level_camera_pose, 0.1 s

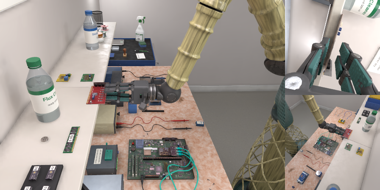R -118 445 690, -100 0 -3, 0 -100 1, 24. Camera 839, 1 55 83, 100 -2 0
R471611422400500497500400501024

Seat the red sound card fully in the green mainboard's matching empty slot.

R468611422
